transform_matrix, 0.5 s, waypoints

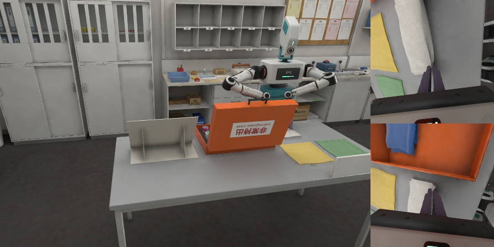R 353 -234 27, 41 0 -91, -91 0 -41, 6. L 352 -35 27, 41 0 -91, -91 0 -41, 7. Base. Camera 1871 -1205 823, -89 19 -41, 20 98 1
right matrix: 0.002 -0.912 0.409 0.353 -1.000 0.000 0.005 -0.234 -0.005 -0.409 -0.912 0.027; gripper: 0.006
left matrix: 0.001 -0.913 0.408 0.352 -1.000 -0.002 -0.002 -0.035 0.002 -0.408 -0.913 0.027; gripper: 0.007
base: 0.000 0.000 0.000

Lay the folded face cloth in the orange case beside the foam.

right matrix: 0.001 -0.915 0.404 0.351 -1.000 0.001 0.004 -0.234 -0.004 -0.404 -0.915 0.028; gripper: 0.034
left matrix: 0.001 -0.915 0.404 0.351 -1.000 -0.001 0.000 -0.035 0.000 -0.404 -0.915 0.027; gripper: 0.034
